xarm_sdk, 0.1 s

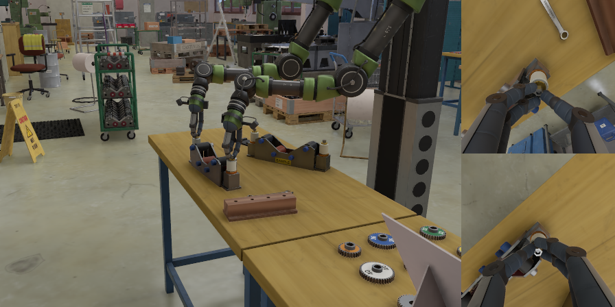R 648 -300 124, 7 -2 -100, -55 -83 -2, 1, tips 0 -12 146, 12 3 144, -12 10 146. L 617 7 125, 8 -5 -100, 72 69 3, 1, tips 0 12 146, 12 -10 147, -12 -3 144. Base. Camera 1146 1385 595, -34 -89 -30, -93 36 0
right.set_servo_cartesian([647.7, -299.9, 124.5, -178.6, -4.1, -33.5])
right.set_gripper_position(8)
right.move_thumb(0.0, -12.2, 145.9)
right.move_index(11.5, 2.7, 144.1)
right.move_middle(-11.5, 9.6, 146.3)
left.set_servo_cartesian([616.8, 7.0, 124.9, 178.4, 5.3, 133.7])
left.set_gripper_position(8)
left.move_thumb(0.0, 12.0, 145.5)
left.move_index(11.5, -9.9, 146.5)
left.move_middle(-11.5, -2.7, 144.3)
base.move(0.0, 0.0, 0.0)

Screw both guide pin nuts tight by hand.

right.set_servo_cartesian([643.9, -301.2, 124.4, -175.7, -2.4, -67.7])
right.set_gripper_position(0)
right.move_thumb(0.0, -2.8, 142.4)
right.move_index(11.5, 2.8, 144.4)
right.move_middle(-11.5, 1.2, 143.8)
left.set_servo_cartesian([614.5, 5.6, 123.1, 174.8, 3.7, 99.4])
left.set_gripper_position(0)
left.move_thumb(0.0, 3.5, 142.2)
left.move_index(11.5, -1.9, 143.7)
left.move_middle(-11.5, -2.4, 144.2)
